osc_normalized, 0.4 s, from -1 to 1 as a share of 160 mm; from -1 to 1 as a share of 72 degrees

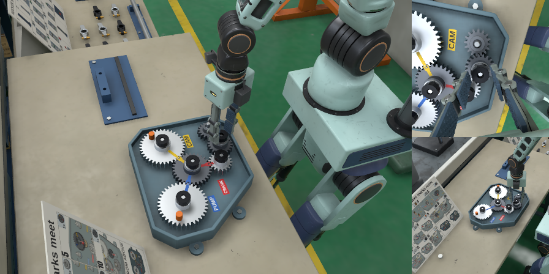R 299 -32 101, 0 0 -100, -91 -41 1, 40. Base. Camera 605 551 828, -27 -60 -75, -94 34 7

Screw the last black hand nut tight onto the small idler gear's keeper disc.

[0.000, 0.000, 0.000, 0.000, 0.000, 0.000, 0.74, 0.000, 0.000, 0.000]
